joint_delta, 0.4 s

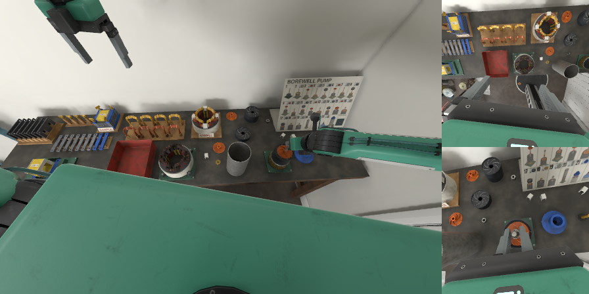R joints 90 59 -120 128 38 -54 -106, 511 -234 193, 49 14 -86, 27 -96 0, 20. L joints -16 121 30 114 122 -88 36, 460 385 526, 0 0 -100, 0 -100 0, 110. Torso joints 754. Base. Camera 120 12 749, 49 9 -86, 18 -98 0

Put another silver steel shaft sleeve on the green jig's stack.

R449484496469443520527491 B500500500
